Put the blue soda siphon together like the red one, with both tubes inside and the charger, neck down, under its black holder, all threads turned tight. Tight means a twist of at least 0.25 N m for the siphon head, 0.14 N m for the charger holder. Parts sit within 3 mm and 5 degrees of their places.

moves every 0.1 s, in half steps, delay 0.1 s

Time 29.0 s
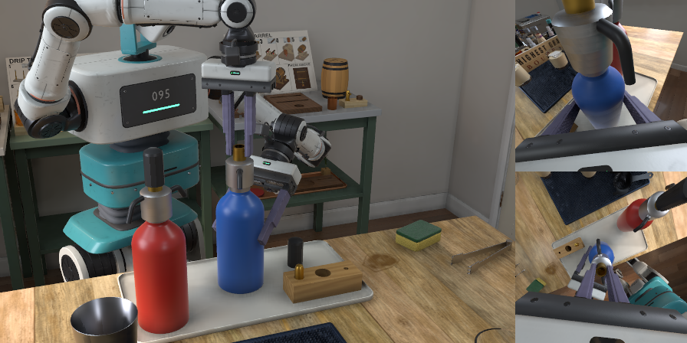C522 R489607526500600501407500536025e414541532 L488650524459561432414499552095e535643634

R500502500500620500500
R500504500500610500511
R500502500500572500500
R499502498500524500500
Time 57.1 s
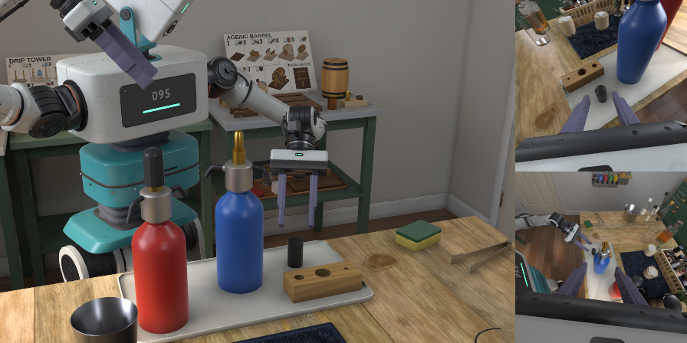C522 R449571528566575503504500400066e347567510 L519659551492570429401501511054e536641668

L500500500
hold
hold
L499506494
L497512486499500503500
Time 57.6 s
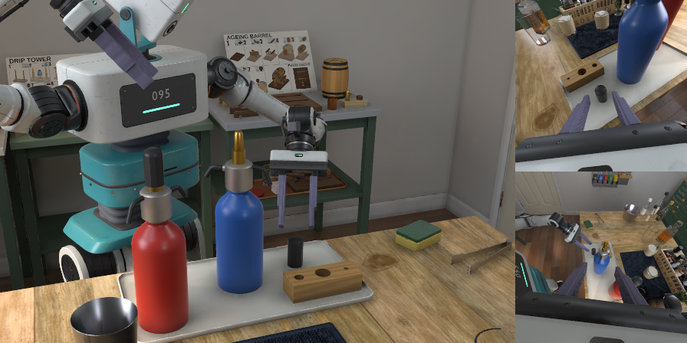C522 R449571528566575503504500400066e347567510 L519659551493570429401501511054e536641667

L497522475
L498532468
L498532468
L498526472
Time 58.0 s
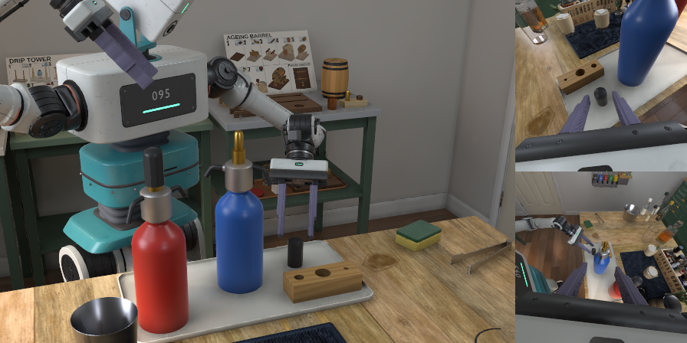C522 R449571528566575503504500400066e347567510 L519664546492570429401499511054e534644663

L497518481
L497512488500500500475
hold
hold
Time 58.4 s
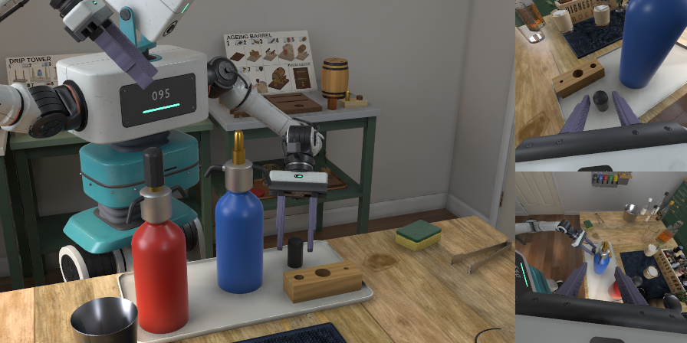C522 R449571528566575503504500400066e347567510 L518668541492570429401499511054e533647660

hold
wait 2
L502498499500500500493
L502488499500500500504
L500470500
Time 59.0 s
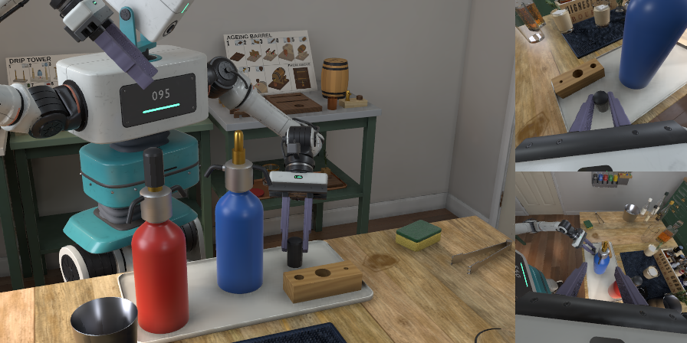C522 R449571528566575503504500400066e347567510 L518668541492570429401500511033e533647659

L498444501
L500420500
L499400498500504500500
L497386499500506500500
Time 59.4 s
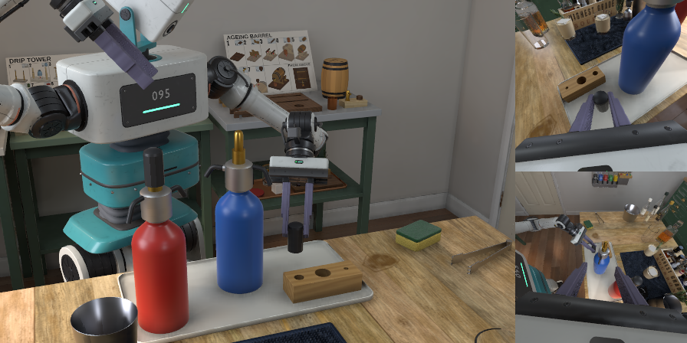C522 R449571528566575503504500400066e347567510 L518657541492570429401500511033e536643656

L495380498500508500500
L488378495500510500500
L480378487500512500500
L471380481500514500500
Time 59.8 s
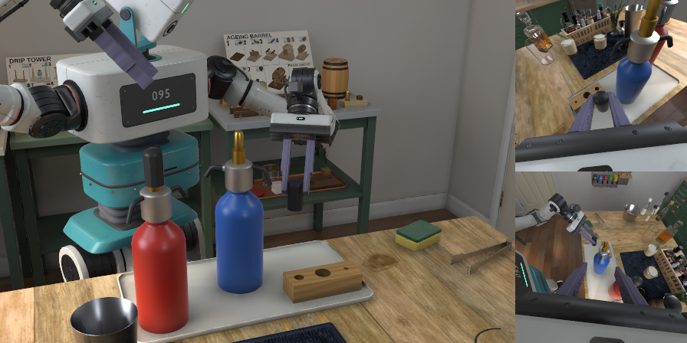C522 R449571528566575503504500400066e347567510 L517631541488570429401500517033e542632644

L462382476500514500500
L453386472500514500500
L446392466498516501500e486424416
L438400464498516501500e477426420
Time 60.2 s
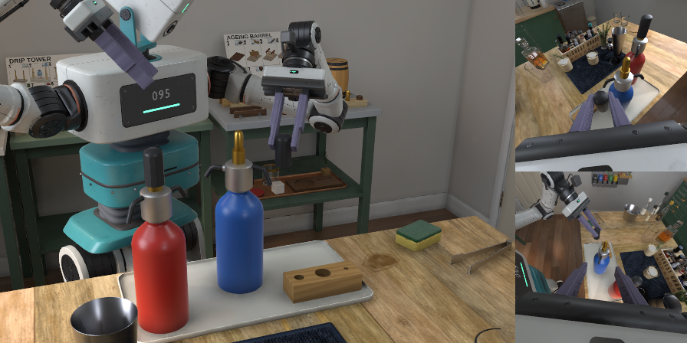C522 R449571528566575503504500400066e347567510 L509605536480570432404500527033e544615626

L433412464498516501500e468432425
L432426462497514499500
L441452466497510499500
L454474474500508500500
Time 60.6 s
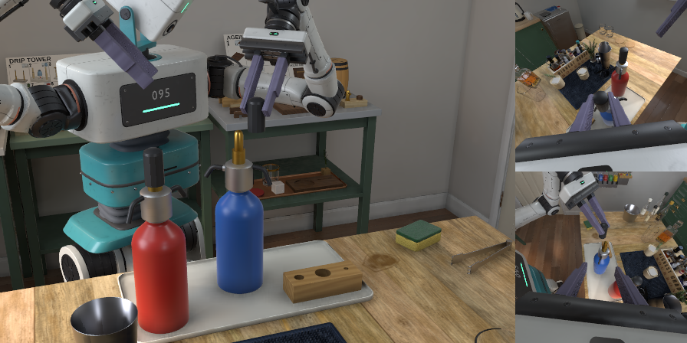C522 R449571528566575503504500400066e347566510 L495586528472570434408500539033e537600609

L473492486
L488504495498502501500
hold
L502502499
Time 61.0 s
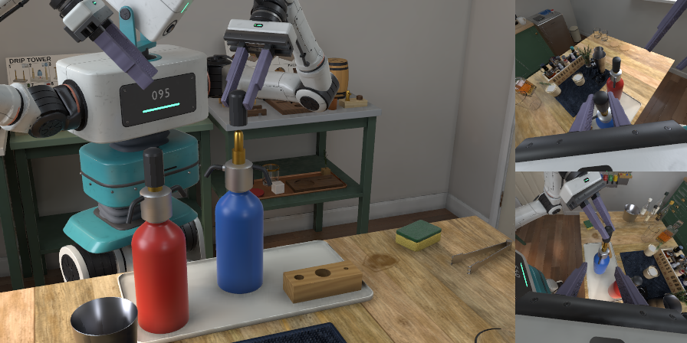C522 R449572528566575503504500400066e347567510 L488583524470570435409500542033e534596604

hold
hold
L500512500
L500524500
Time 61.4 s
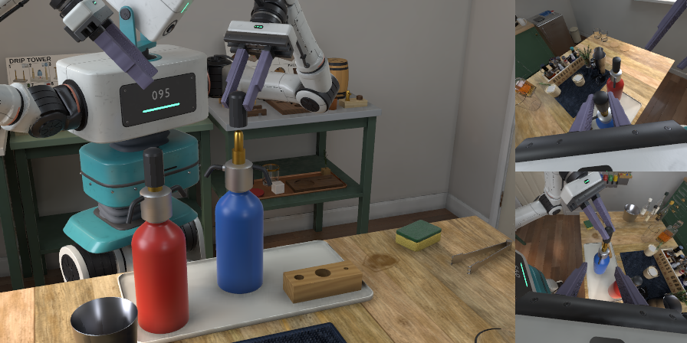C522 R449571528566575503504500400066e347567510 L488583524469570435409500542033e534596604

L500532500
L501536502496500502500
L503538505491500504500
L504532509486500507500
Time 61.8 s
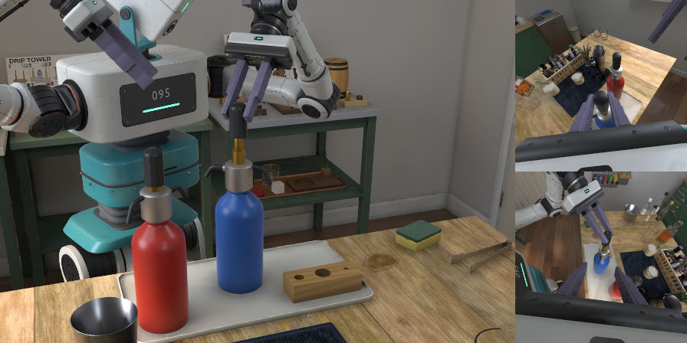C522 R449571528566575503504500400066e347567510 L488590524469569434409500542033e536602606

L504522509486502507500
L503514505489502505500
L500508500
L498504496
